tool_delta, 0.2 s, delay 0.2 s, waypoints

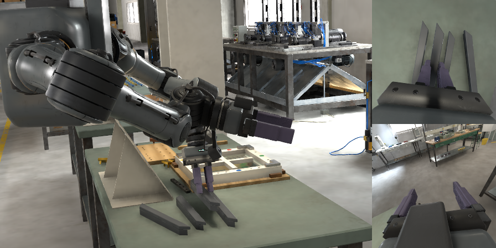R 188 245 1091, 96 26 -14, -15 0 -99, 94. L 24 495 1502, 8 94 -33, -97 0 -25, 21. Base. Camera 575, -1 20 98, 100 6 0

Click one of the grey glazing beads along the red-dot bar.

R500500500501499500500 L469485479503498487479 B500500500
